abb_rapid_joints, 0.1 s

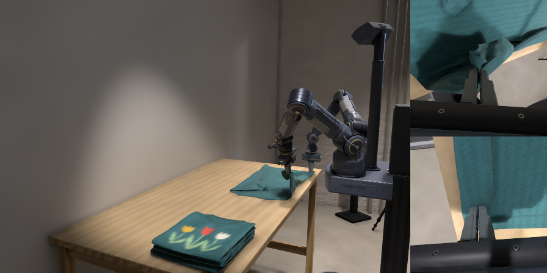R joints 59 43 25 113 -71 34 -68, 344 -407 18, 0 0 -100, 100 -1 0, 2. L joints 39 42 47 126 -46 31 27, 358 100 137, 0 -47 -88, -24 -86 45, 4. Torso joints 584. Base. Camera -111 1884 604, 47 -87 -16, -88 -48 0
T_ROB_R: MoveAbsJ [58.7,42.8,25.5,112.8,-71.1,33.7,-67.9], vmax, fine, tool0;
T_ROB_R: g_MoveTo 2.2;
T_ROB_L: MoveAbsJ [39.5,42.0,47.5,125.9,-45.9,31.1,26.9], vmax, fine, tool0;
T_ROB_L: g_MoveTo 4.1;
Set_torso [583.8];
Set_base [0.0,0.0,0.0];

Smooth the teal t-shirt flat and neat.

T_ROB_R: MoveAbsJ [59.0,42.3,26.0,112.7,-70.2,34.1,-68.8], vmax, fine, tool0;
T_ROB_R: g_MoveTo 2.3;
T_ROB_L: MoveAbsJ [39.6,42.2,47.4,125.6,-45.9,31.2,26.7], vmax, fine, tool0;
T_ROB_L: g_MoveTo 5.3;
Set_base [0.0,-0.1,0.0];
